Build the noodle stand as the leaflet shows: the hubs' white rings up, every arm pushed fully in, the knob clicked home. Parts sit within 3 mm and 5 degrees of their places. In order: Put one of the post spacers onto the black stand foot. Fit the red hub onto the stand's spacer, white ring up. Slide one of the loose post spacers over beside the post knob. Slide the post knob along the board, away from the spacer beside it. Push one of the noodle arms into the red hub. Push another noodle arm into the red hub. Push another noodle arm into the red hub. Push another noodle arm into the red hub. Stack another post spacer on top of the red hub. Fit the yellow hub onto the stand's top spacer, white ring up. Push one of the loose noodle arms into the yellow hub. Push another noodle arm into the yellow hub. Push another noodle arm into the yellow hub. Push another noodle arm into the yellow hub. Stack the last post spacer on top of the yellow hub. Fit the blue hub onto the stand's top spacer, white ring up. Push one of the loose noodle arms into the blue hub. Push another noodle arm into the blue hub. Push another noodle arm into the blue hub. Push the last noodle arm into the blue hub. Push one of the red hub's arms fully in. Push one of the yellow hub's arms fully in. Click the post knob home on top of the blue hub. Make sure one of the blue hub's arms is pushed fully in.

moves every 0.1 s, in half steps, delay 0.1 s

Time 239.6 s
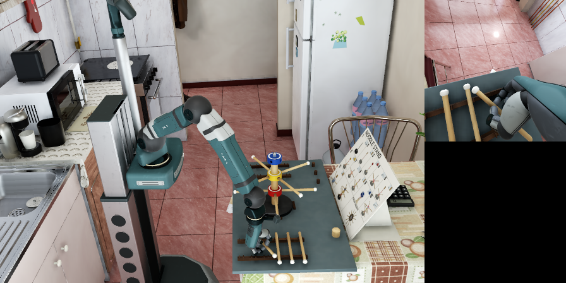C529 R529782550550580533434560456000t518537605i519555608m506543567e476656587

R495470527498420499500
R496462534498420499500t502520487m500501498
R496454543498418499500
R498448548498418499500
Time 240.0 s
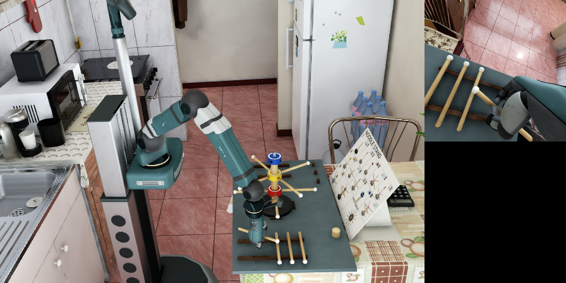C529 R527776557524580555470560426000t518538605i519555608m506544564e474652589

R496444552498420499500
R497442555498420499500
R496442556497420501500
R495442558496420500500
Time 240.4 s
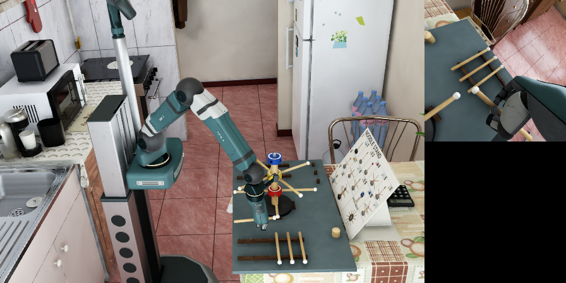C529 R524764568491581557518558420000t518538605i519555608m506544563e470643597

R495442558496420500500
R495442558497420501500
R495444558497420501500
R494448560497420501500
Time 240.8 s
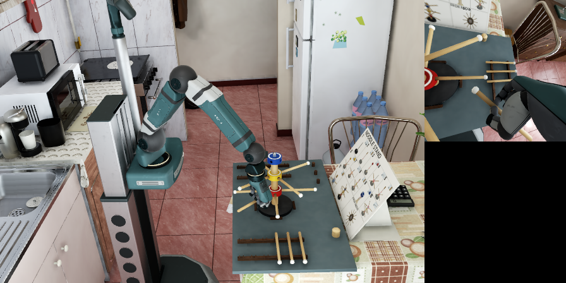C529 R522752580461583540560556442000t518538605i519555608m506544563e465636607

R493450566497420501500
R492454572496420503500
R490458580496420503500
R490464589498420504500
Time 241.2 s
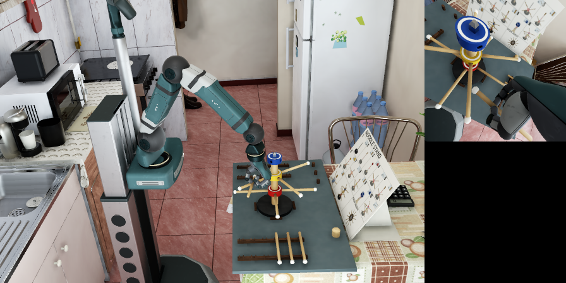C529 R519741593446584509582555484000t518538605i519555608m506544563e459630616

R486472601498420504500
R486480610500420504500
R483488620499422506500
R485494625499424506500
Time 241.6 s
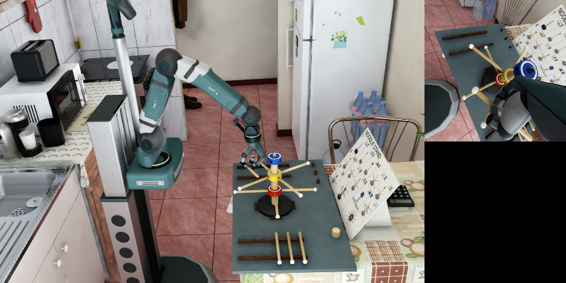C529 R517736610447583479579556525000t518538605i519555608m506544563e452625626

R488498615499428506500
R493500597499438506500
R506504559500460504500
R518508527501480503500
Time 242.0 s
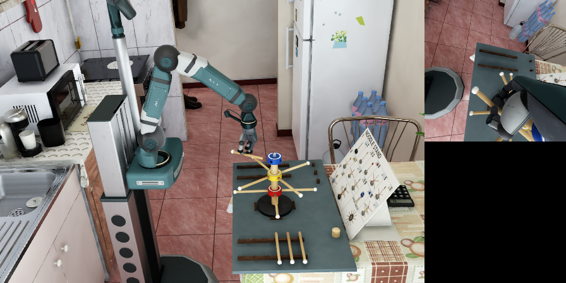C529 R514735633462580455553559560000t518538605i519555608m506544563e450624633

R516506508
hold
R500500500500500500500
hold
